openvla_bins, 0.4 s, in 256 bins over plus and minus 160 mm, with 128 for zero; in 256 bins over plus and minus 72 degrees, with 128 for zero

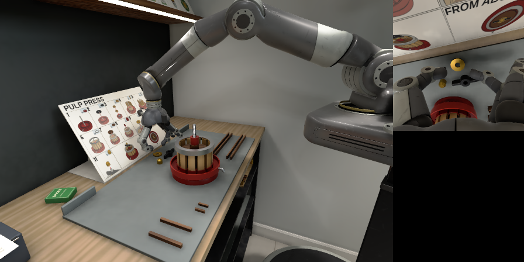R -166 69 916, 1 94 35, 64 -28 71, 47, tips 0 -36 158, 30 122 159, 0 34 160, -30 125 157. Base. Camera 429, -2 -94 -35

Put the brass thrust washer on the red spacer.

129 142 132 128 128 128 77 128 129 127 128 128 128 128 126 128 128 128 128 128 128 128
